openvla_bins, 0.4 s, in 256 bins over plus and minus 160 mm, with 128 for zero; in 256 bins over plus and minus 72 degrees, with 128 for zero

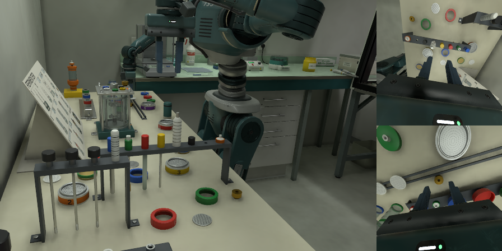R -297 -160 1634, -4 95 32, 27 32 -91, 46. L -47 -139 774, -5 95 31, -96 4 -27, 34. Base. Camera 449, 5 -95 -32

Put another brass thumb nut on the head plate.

128 131 129 127 124 126 107 128 128 128 128 128 128 78 128 128 128
